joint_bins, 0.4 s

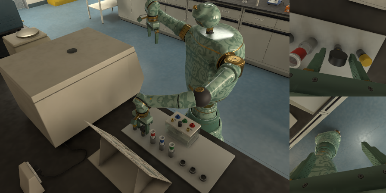R joints 129 58 -79 122 -111 144 -164, 328 -248 361, 0 0 -100, 0 -100 0, 110. L joints 96 30 -103 69 120 -91 90, 591 221 62, 1 0 -100, 42 -91 1, 56. Torso joints 320. Base. Camera 850 1004 990, -26 -72 -64, -93 36 -3

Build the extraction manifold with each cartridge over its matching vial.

128 128 128 128 128 128 128 255 128 128 128 129 128 128 128 60 128 128 128 128
